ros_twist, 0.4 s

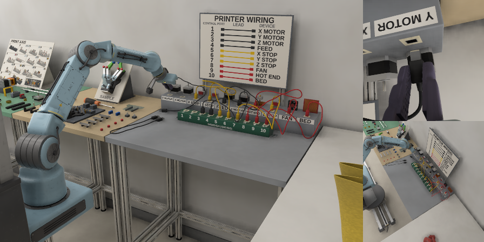R 800 -33 969, 66 0 -75, -1 100 0, 15. Base. Camera -639 -989 1419, 80 49 -34, 52 -86 -1

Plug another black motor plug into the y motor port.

twist: {linear: {x: -0.004, y: -0.002, z: -0.014}, angular: {x: -0.01, y: -0.02, z: 0.00}}
gripper: {position: 0.000}
cmd_vel: {linear: {x: 0.000, y: 0.000}, angular: {z: 0.000}}
